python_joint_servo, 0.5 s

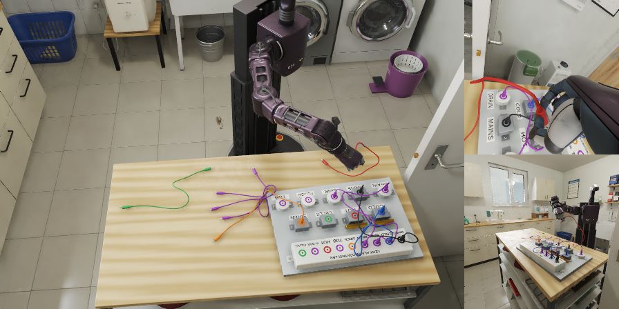R joints 103 48 -92 53 112 -64 -7, 637 -296 246, -3 26 -97, 97 26 4, 2, tips 15 29 90, 17 48 92, 5 38 53, -8 36 47, -18 35 43. Torso joints 678. Base. Camera 1010 -1160 1427, -46 40 -79, 68 73 -3
arm.servo_j([1.796, 0.832, -1.605, 0.926, 1.955, -1.124, -0.127])
arm.gripper.move(0.002)
arm.move_thumb(0.015, 0.029, 0.090)
arm.move_index(0.017, 0.048, 0.092)
arm.move_middle(0.005, 0.038, 0.053)
arm.move_ring(-0.008, 0.036, 0.047)
arm.move_little(-0.018, 0.035, 0.043)
torso.move(0.678)
base.move(0.000, 0.000, 0.000)

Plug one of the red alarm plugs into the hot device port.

arm.servo_j([1.709, 0.868, -1.569, 0.811, 1.997, -1.020, 0.073])
arm.gripper.move(0.000)
arm.move_thumb(0.016, 0.036, 0.086)
arm.move_index(0.017, 0.039, 0.088)
arm.move_middle(0.005, 0.037, 0.053)
arm.move_ring(-0.009, 0.035, 0.047)
